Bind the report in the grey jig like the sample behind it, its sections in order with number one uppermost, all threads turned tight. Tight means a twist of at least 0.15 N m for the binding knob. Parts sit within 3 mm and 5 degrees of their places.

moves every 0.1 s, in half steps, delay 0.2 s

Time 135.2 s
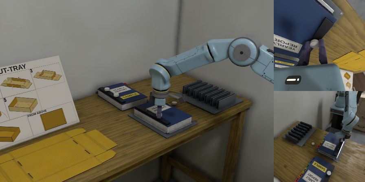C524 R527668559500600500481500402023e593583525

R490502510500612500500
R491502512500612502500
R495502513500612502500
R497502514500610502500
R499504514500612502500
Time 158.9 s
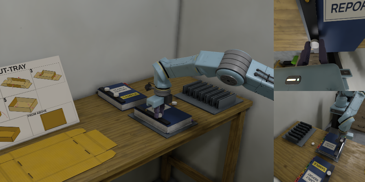C524 R529669564500600500564500577023e581592506

R490502510500398498500
R484500500502388500500
R484500497500388500500
R486500497500390500500
R487500493500390500500
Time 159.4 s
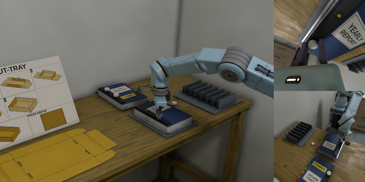C524 R527669566500600500496500600031e583591512

R488500489500388500500
R490500488500388500500
R493500486500390500500
R497500485502390500500
R499500485502390500500
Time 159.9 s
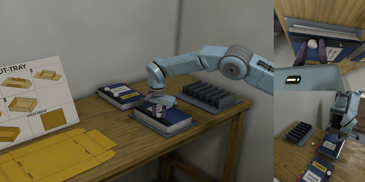C524 R524669564500600500407500537031e586591518

R503500484500388500500
R507500485500388498500
R509500488500390500500
R510500490500390500500
R512500492500390500500
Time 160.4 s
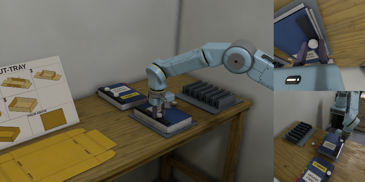C524 R524669560500600500422500438031e589587521

R513500495502390500500
R515500497500390500500
R516500502500390500500
R515500505500390500500
R513498507500392500500
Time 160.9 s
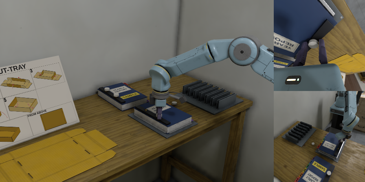C524 R528669558500600500514500401031e594582526

R510500508500394500500
R510500510500394500500
R508500512500394500500e521510535
R503502513500392500500e529526554
R500502516500392500500e533540563
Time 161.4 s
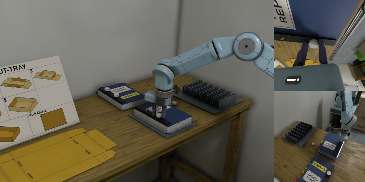C524 R531669560500600500592500460031e600582533

R497500516500408500500e523536544
R494498509500432500469e506522518
R494500501500460500500
R496500501
hold
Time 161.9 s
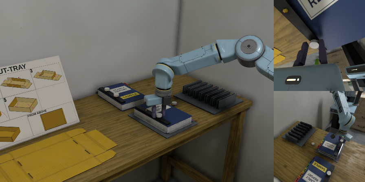C524 R531669563500600500593500536031e605589545

R500500500500502500500
R500500498500520500500
R501500496500544500500
R502502492500572500500e489478475
R500502490500596500500e476464452
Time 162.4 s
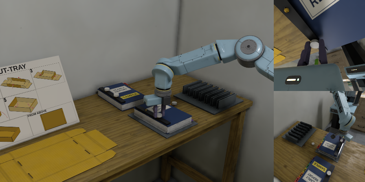C524 R530669563500600500595500532023e605589544

R499502487500606500500e468466442
R496500489500608500500e474478451
R494500490500606500500
R492500490500606500500
R490502492500608500500
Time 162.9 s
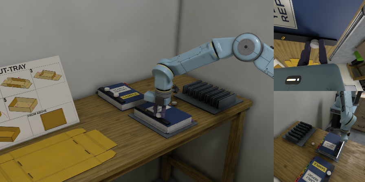C524 R530669560500600500584500445023e600583534

R487502493500610500500
R486502497500610500500
R486502499500612500500
R485502503498610500500
R487502505498612500500
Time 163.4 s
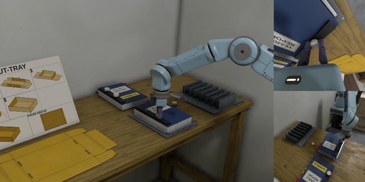C524 R528669559500600500496500400023e595582527

R486502507500612500500
R488502510500612500500
R491502512500612500500
R493502513500612500500
R495502513500612500500
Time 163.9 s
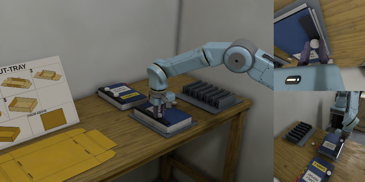C524 R525669560500600500412500453023e589586521

R499502514500612502500
R499502512500598502500
R500502510500576500500
R501502504500550500500
R498502502500528500500
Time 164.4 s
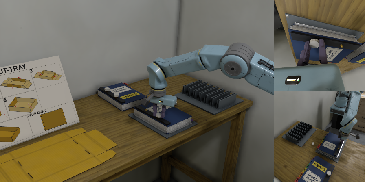C524 R525669564500600500411500546024e586589517

R496502499500514500500
R496502501500510502500
R496502501500508502500
hold
hold
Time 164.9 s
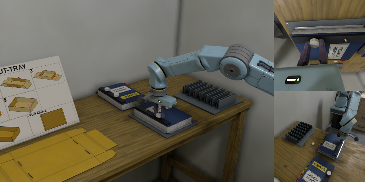C524 R526669564500600500423500564023e585590516

R491500502502500502510
R489500504502496502508
R487502501500476500500
R497502497500450500500
R496500489500420500500
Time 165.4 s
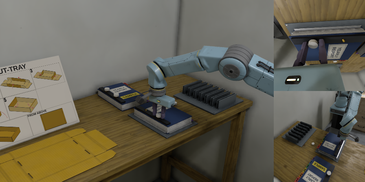C524 R524669564500600500422500562031e585590516

R497500485500398500500
R499500485500388500500
R501500486500388500500
R503500484502388500500
R509502486502386500500
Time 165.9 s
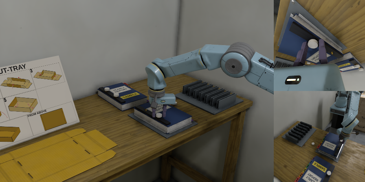C524 R523669561500600500402500483031e587589519

R511498488500386500500
R512500492500392500500
R511500498500412500500
R510498502500436500469
R505500503500466500500
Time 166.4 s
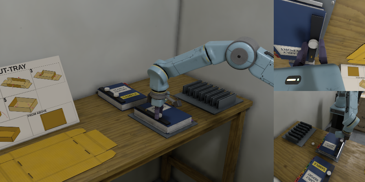C524 R526669559500600500457500410031e592584523

hold
hold
R500500500500504500500
R498500500500520500500
R496500501500544500500
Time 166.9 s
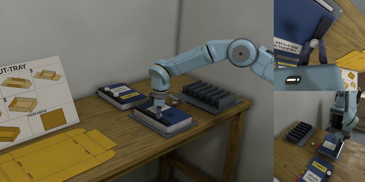C524 R527669559500600500485500401023e593583525

R493500503500572500500
R491500504500592500500
R490500506500600500500
R492502508500602500500
R494502509498602500500
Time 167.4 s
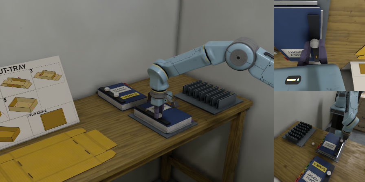C524 R525669560500600500433500426023e591585522

R496502509498602500500
R498502510500602500500
R500502510500600500500
R500500508500582500500
R499500504500558502500
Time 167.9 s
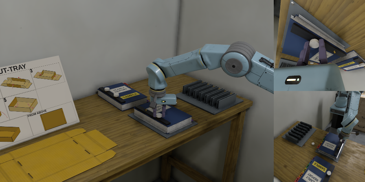C524 R525669562500600500401500510024e587588518

R498500502500538502500
R498500502500520500500
R498500502500512500500
R496500499500510502500
R496500499500506502500
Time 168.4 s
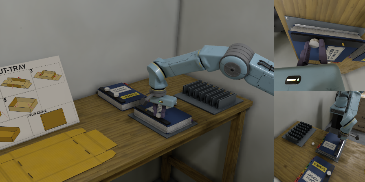C524 R525669564501600500413500549024e586590517

hold
hold
R498500502500522500500
R500500502500546500500
R503500505500570502500
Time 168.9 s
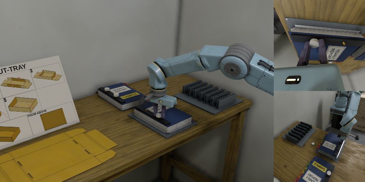C524 R525669564500600500416500554024e586590517

R505500507500588502500
R507500508500600500500
R509500504500602500500
R510502502500602500500
R512502503500600500500
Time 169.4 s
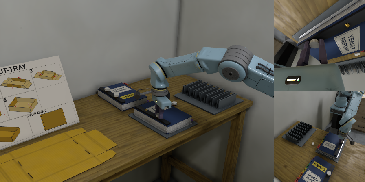C524 R527669565500600500475500597024e584591513

R510502500500600500500
R511502498500598500500
R509500498500580498500
R507500497500560498500
R504500499500536500500
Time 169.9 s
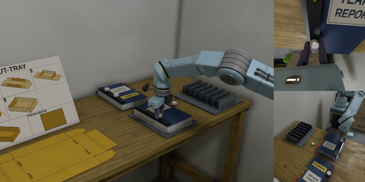C524 R529669564500600500560500580024e581591507

R502502500500520500500
R502502502500512500500
R502500502502510500500
hold
R502502502500502500500
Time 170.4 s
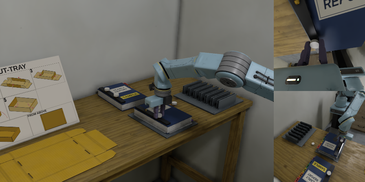C524 R530669564500600500579500561023e580592504

hold
hold
R502500502500502498500
R502500502500504498500
R502502500500506500500
R502502500500508500500
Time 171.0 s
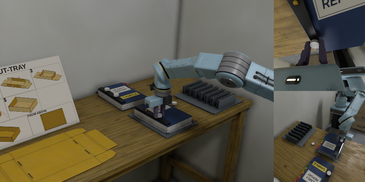C524 R530669564500600500581500559023e580593504

R502500500500510500500
R502500500500510500500
R502500500500508500500
R502500502500506500500
hold
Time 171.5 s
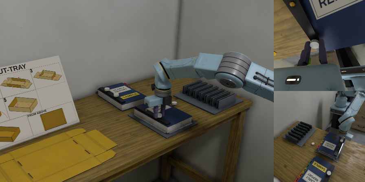C524 R530669563500600500585500553023e580593503

hold
R503500503
R503500503500502500511
R505498503
R505490505
R506468510502496500500
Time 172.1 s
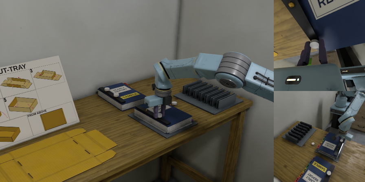C524 R530669564500600500586500551026e580593503

R509450525502490500500
R520462558503476505500
R532486593507462508500
R540502613508454510500
R540504615508452510503
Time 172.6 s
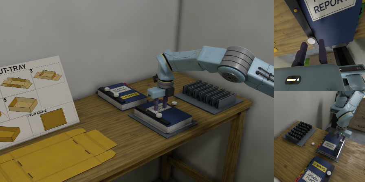C524 R533661570498600501581501559034e583588508

R539504617508452510500
R538506613508454510500
R538516605507460508500
R532526593505468505500
R524542575503480505500
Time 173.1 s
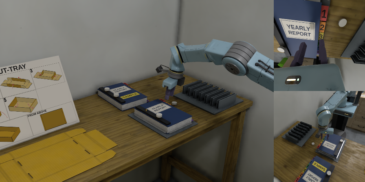C524 R544662601488599505548501588037e593592532

R520550556
R513544536502498500500
R508528520
R502512509
hold
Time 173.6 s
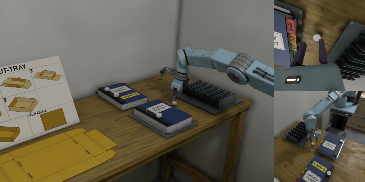C524 R550672619484599505533500594037e602609549

hold
hold
hold
R500506500
R500514500
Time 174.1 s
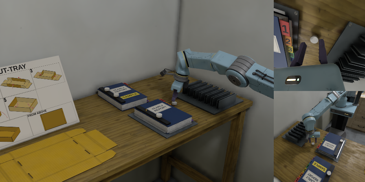C524 R551674621484599506533500594037e603611550

R500526500
R500532500
R499526496
R498514491
R497504493
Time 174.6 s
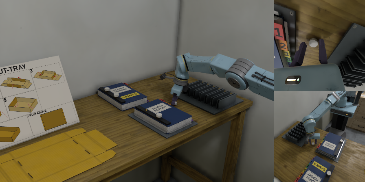C524 R551680621484599506533500594037e603614550

hold
hold
R500500498500500500463
hold
hold
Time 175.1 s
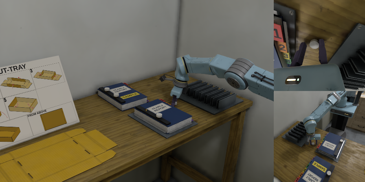C524 R551681620484599506533500594037e602613549

hold
hold
hold
R500498500
R500490500
R500478500
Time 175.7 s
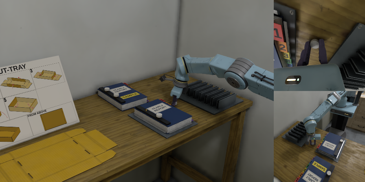C524 R551681620484598506533500594023e602613549

R502460500
R504442499
R507428495
R512428490
R524456483
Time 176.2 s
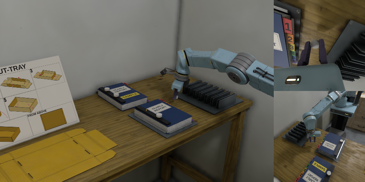C524 R551671619484598506533500594023e602607548

R533488479
R524502483
hold
R500500500
hold
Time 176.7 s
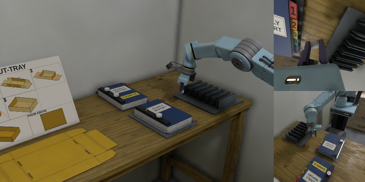C524 R557663615484598506533500594023e602592542

B500501500
B500507500
B500519500
B500532500
B500544501
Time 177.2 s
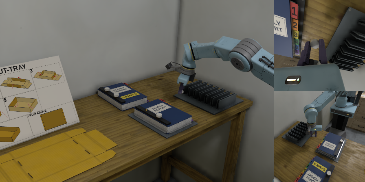C524 R556663615484598506533500594023e601592542

B500552501
B500558501
B500560501
B500558501
B501553500
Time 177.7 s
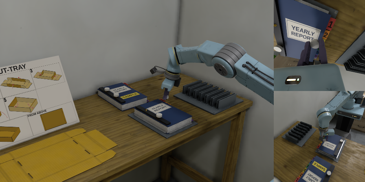C524 R535663597484599506533500594023e583592526

B501546500
B500536501
B500523501
B500509500
hold
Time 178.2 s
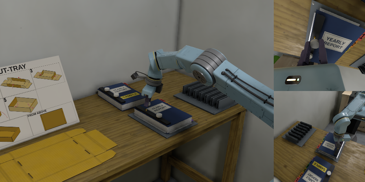C524 R516663581484599506533499595023e562592508

hold
hold
hold
hold
R502508502
R502516502
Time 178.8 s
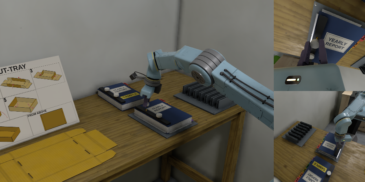C524 R515663579484599506533500595023e560592506

R502518502
R500514502
R500510502
R500510500
R500508500
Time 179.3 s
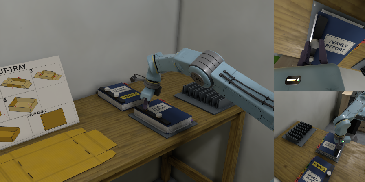C524 R515666580484598506533500595023e560594507

R500508500
hold
R500502500
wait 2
R502502502500500500510
R501502506500498498508
